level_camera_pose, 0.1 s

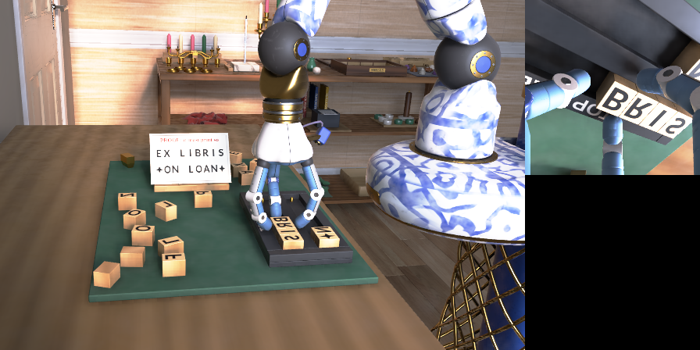R 43 332 801, 3 100 -7, 22 -7 -97, 43, tips 0 -28 147, 26 15 147, -26 15 146. Base. Camera 377, 1 32 95, 100 -5 0
R511583450503600493522493403043t500500500i500500500m500500500 B500500500

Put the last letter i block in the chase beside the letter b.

R511580450503600493522493403043i499500500
